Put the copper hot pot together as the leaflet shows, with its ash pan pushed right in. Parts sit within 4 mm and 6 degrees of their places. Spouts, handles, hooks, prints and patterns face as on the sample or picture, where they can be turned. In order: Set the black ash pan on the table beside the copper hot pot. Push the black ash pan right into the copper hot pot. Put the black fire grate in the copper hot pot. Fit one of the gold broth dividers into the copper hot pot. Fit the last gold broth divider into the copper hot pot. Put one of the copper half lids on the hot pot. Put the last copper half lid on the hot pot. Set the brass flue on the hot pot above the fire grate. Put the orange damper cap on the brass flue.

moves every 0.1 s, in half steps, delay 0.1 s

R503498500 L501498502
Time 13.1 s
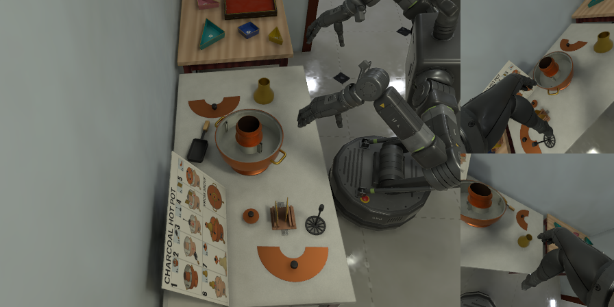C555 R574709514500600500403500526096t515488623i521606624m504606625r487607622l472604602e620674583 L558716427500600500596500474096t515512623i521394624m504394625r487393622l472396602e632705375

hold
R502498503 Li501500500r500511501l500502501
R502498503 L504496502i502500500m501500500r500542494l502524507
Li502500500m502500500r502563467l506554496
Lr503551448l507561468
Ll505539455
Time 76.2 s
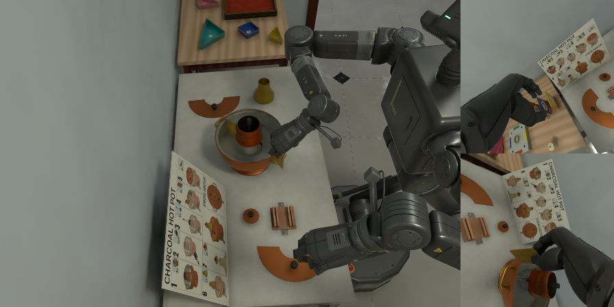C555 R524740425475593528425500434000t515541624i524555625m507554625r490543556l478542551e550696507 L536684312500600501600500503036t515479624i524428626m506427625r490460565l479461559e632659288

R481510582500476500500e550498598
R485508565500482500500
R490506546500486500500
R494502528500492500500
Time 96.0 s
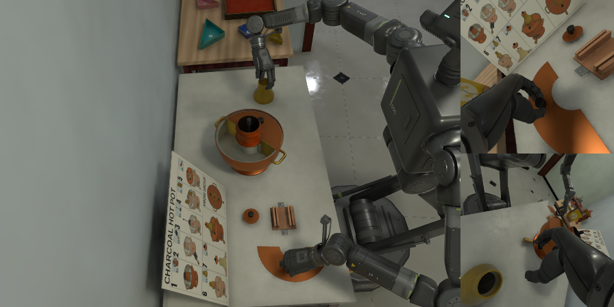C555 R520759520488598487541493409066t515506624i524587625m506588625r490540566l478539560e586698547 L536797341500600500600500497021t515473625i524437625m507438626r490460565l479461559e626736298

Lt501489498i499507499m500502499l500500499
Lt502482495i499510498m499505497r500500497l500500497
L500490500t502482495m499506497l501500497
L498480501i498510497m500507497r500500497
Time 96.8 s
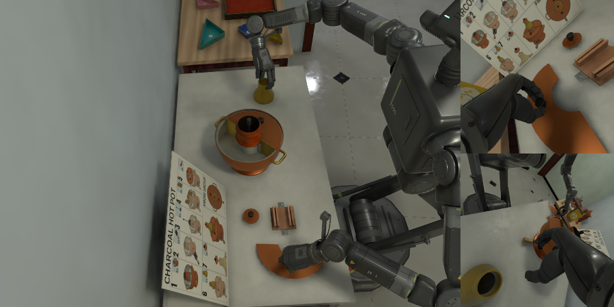C555 R520759520488598487541493409066t515506624i524587625m506588625r490540566l478539560e586698547 L534791345500600500600500494017t515470624i525439626m506439625r491460560l479461555e623736298

L455448572500516500500l500500498
L448444577500518500500i497513495r500499498l500499498
L444442578502518499500
L444440578503518500500
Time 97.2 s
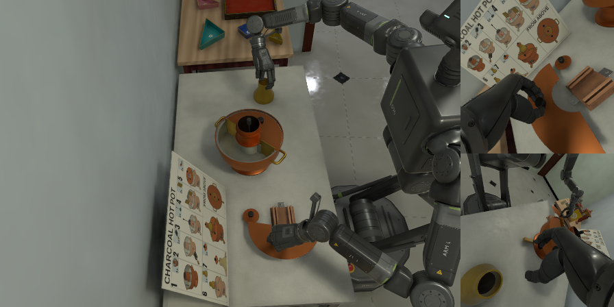C555 R520759520488598488541493409066t515506624i524587625m506588625r490540566l478539560e586698547 L522779362501600500598500481016t514470624i525438626m505439625r491460558l479460552e608741306

L444440575501520502500t504478493r499499499l500499499
L442440572501520502500
L437436568500520500500
L436434564500518500500i497514496r500498499l500499499
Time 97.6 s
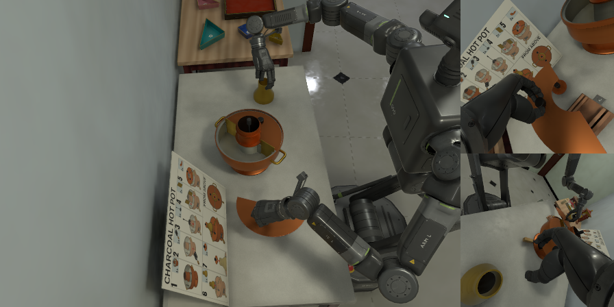C555 R520759520488598487541493409066t515506624i524587625m506588625r490540566l478539560e586698547 L511769375500600500595500468016t515470624i525438626m505439625r490459557l478459551e590742317

L432434559501518502500
L434436558501516502500
L436442564501516502500
L443450576501516502500
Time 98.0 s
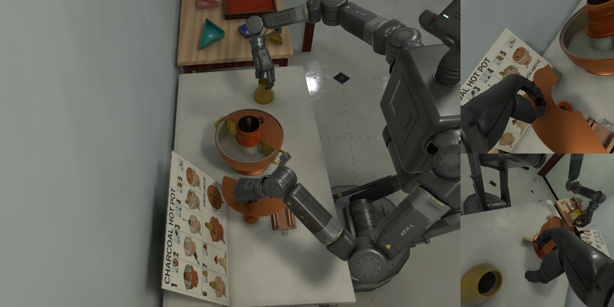C555 R520759520488598487541493409066t515506624i524587625m506588625r490540566l478539560e586698547 L495756390500600500590500456016t515470624i524438626m505439625r490457556l478458551e573736329

L453464589500518500500i497515494m500508497
L465474597501518502500
L472486604501518502500
L479492606501516502500
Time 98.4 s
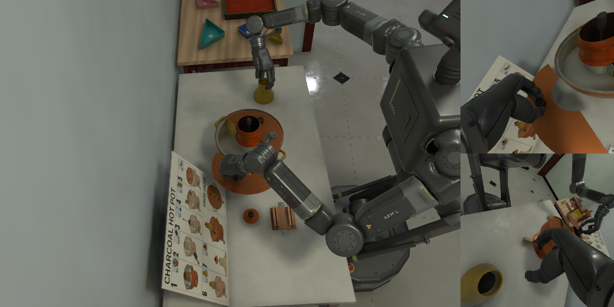C555 R520759520488598487541493409066t515506624i524587625m506588625r490540566l478539560e586698548 L488752411500600500583500445016t515470624i524438626m505439625r490457556l478458551e562731345

L485496604501514502500
L491500594501512502500
L494502579501510502500
L498500562501508502500
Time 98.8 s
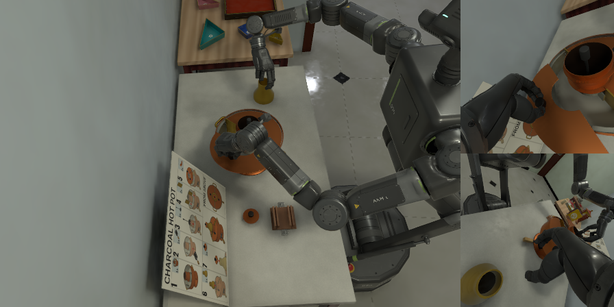C555 R520759520488598487541493409066t515506624i524587625m506588625r490540566l478539560e586698548 L486753428500600500579500438016t515470624i524438626m506439625r490457556l478458551e557727360

L500498541
L501498524500502500500
L500498510
hold
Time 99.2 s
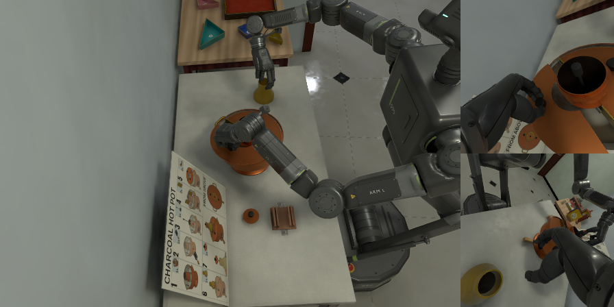C555 R520759520488598487541493409066t515506624i524587625m506588625r490540566l478539560e586698548 L485753435500600500577500436016t515470624i524438626m506439625r490457556l478458551e556726365

hold
L503494498
hold
L504496499503500500500
L507498502506502498500
L511500507509502495500
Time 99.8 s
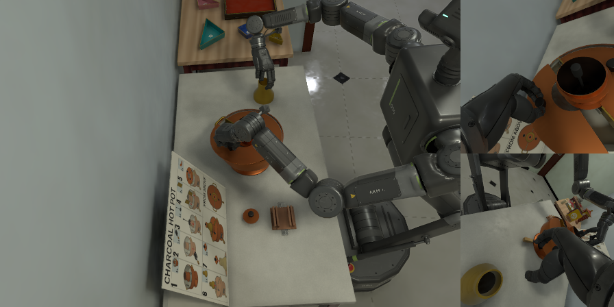C555 R520759520488598487541493409066t515506624i524587625m506588625r490540566l478539560e586698548 L485753435500600501577500436016t515470624i524438626m506439625r490457556l478458551e557726365

L513502510511502494500
L516504513511500494500
L514504512508500497500
L513502510
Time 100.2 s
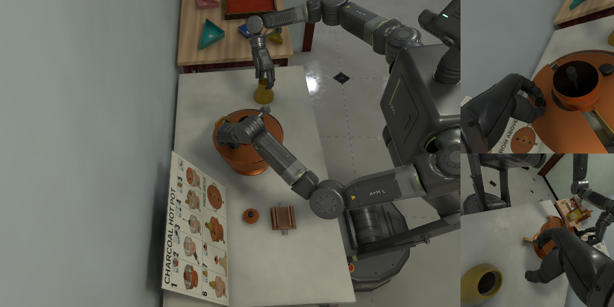C555 R520759520488598487541493409066t515506624i524587625m506588625r490540566l478539560e586698548 L488755438504600508577502436016t515470624i524438626m506439625r490457556l478458551e558729365

L513502510502500499500t503478493i497516494m501507497
L512504508
L509506505
L505508503
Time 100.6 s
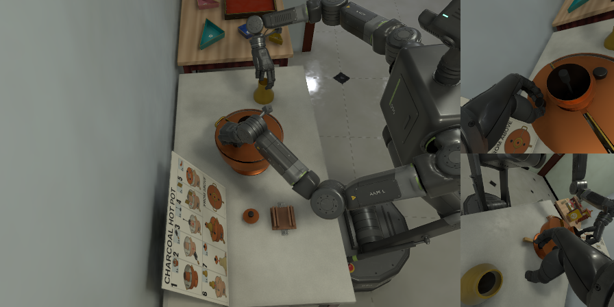C555 R520759520488598487541493409066t515506624i524587625m506588625r490540566l478539560e586698548 L490756440505600508577502436017t515470625i524439626m507439625r490457556l478458551e559730366

L504510502
L502510499
L503508498
L503504498
